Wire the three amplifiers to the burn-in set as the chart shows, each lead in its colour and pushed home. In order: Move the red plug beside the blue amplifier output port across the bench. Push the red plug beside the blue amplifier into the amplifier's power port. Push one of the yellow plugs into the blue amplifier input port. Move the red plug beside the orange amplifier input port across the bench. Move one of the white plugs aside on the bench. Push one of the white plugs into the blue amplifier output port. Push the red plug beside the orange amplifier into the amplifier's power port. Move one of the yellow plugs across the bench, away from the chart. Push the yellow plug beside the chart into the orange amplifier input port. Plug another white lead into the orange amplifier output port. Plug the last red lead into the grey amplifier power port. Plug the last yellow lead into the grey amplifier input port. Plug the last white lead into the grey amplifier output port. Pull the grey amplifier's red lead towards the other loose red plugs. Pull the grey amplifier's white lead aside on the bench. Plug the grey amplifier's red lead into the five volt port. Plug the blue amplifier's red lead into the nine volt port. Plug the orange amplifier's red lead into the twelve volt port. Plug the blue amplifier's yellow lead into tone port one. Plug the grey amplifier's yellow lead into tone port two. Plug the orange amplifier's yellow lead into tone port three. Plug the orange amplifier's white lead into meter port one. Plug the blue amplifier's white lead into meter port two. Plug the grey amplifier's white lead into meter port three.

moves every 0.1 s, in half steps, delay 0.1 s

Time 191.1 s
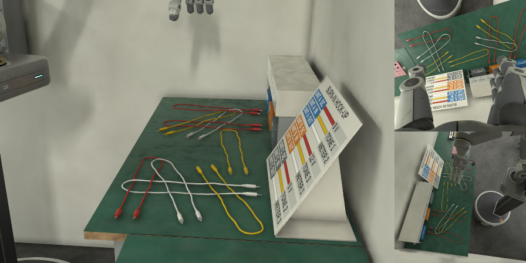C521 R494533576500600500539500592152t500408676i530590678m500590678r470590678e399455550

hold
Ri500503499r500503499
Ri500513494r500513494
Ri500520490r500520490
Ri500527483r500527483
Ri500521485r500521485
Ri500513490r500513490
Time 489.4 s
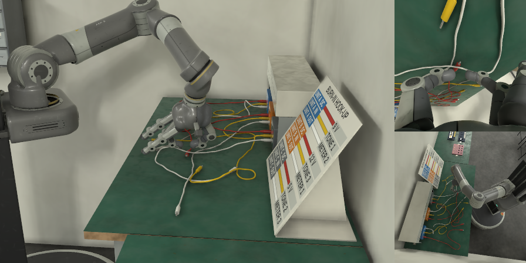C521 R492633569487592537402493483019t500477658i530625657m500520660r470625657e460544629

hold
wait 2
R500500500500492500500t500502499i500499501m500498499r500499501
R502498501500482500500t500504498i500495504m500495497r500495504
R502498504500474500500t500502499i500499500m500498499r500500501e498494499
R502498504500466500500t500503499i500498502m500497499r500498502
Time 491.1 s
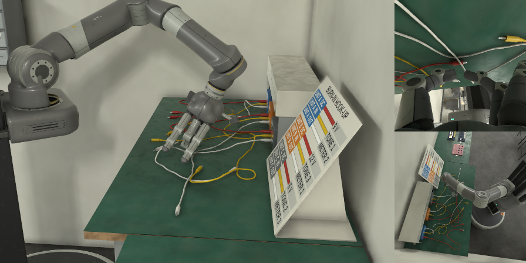C521 R494632572458591503475492403015t500480658i530624658m500518660r470624658e454536632

R503500510499436502500e466492535
R500500510499436502500e462486534
R498500509499436502500e459482534
R500500507497436500500
R501500508497436500500
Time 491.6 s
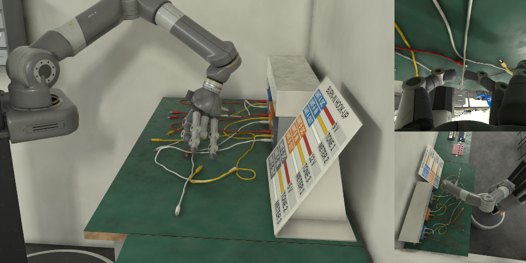C521 R494632574463590477538492408015t500480658i530624658m500518660r470624658e444532640

R498498509497436500500
R498498509497438500500
R497500508497440500500
R498502506497446500500
R499500504500454500500e462476507
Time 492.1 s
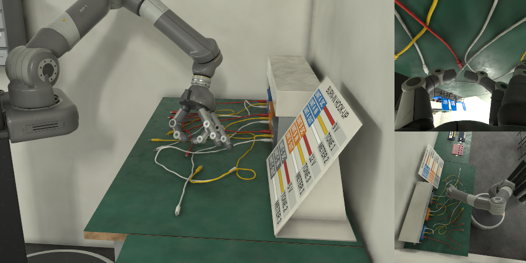C521 R494632576483589458584491447015t500480658i530624658m500518660r470624658e430523646

R499500504500466500500
R498500503498474499500
R499500502498484499500
R500500500500492500500
hold
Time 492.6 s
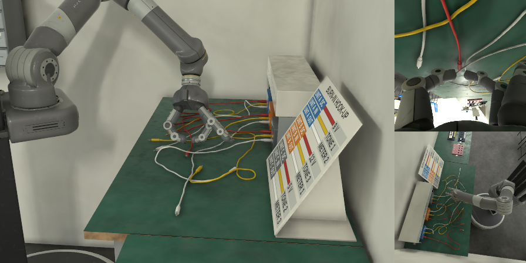C521 R494632577497589454597491476015t500480658i530624658m500518660r470624658e423518647

hold
hold
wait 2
R500500500500508500500t500498500m500502500
R501500498500516500500
R502498497500524500500
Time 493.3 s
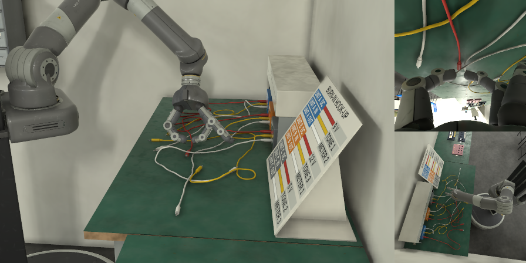C521 R495632576496589454596491475016t500480658i530624658m500518660r470624658e423518647

R501498496500534500500
R501498496501544498500
R501500496503552500500
R500500493503560500500
R502502491503564500500
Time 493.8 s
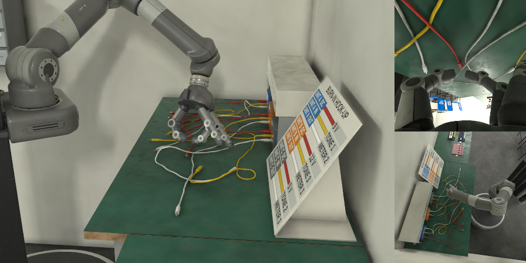C521 R494632576481589459581491442019t500478657i530624658m500520660r470624658e431525647

R502502491503564500500
R500500490503564500500
R499500492503564500500e546526472
R500500490501564498500
R500500490501564498500
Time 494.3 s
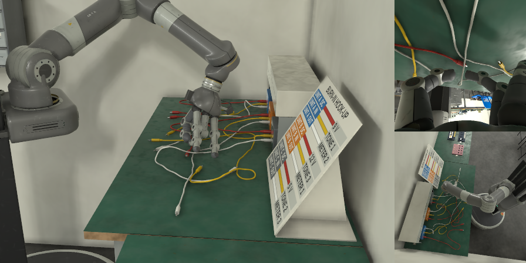C521 R494632574462590479531491405019t500478658i530624658m500520660r470624658e445533640

R497500490501564498500
R497500490501564498500
R497500490501564498500
R497500490501564498500e524514475
R497500490501564498500e520514480
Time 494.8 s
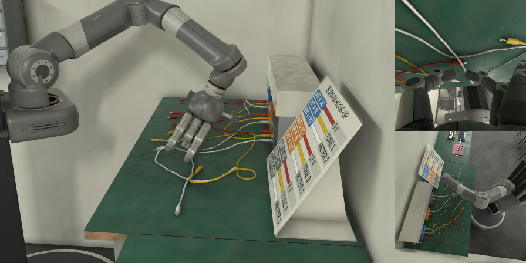C521 R494632572458591505469491405019t500478658i530624658m500520660r470624658e454536631

R496498492501564498500e516514485
R494500491500564497500
R494500491500564497500
R496500492501560498500
R496502492500554500500
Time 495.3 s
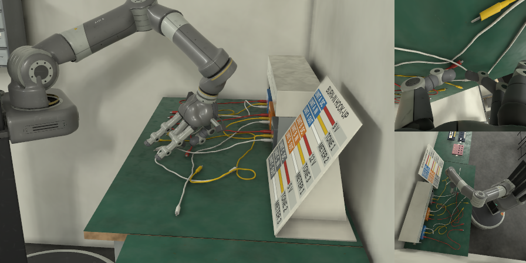C521 R493632570471592528418492443019t500478658i530624658m500520660r470624658e458541628

R496502495498546499500
R498500499498534499500
R498500499500524500500
R498502496500516500500
R498502499500510500500
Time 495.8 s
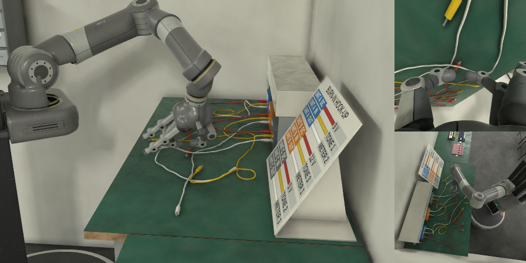C521 R493632569485592537402493479019t500478658i530624658m500520660r470624658e459544629

hold
R500500500
hold
hold
hold
R500498500500492500500t500502500m500498499
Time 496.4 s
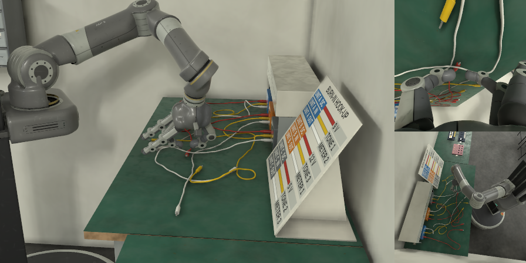C521 R492633569487592537402493484019t500478658i530624658m500520660r470624658e459545629

R502498501500484500500t500504499i500499501m500495498r500499501
R502498504500474500500t500501500i500501499m500499500r500501499
R502498504502466501500t500502499i500499501m500497499r500499501
R502498504502456501500t500499501i500501499m500501501r500502498e499490494
R505498506502448501500r500502498
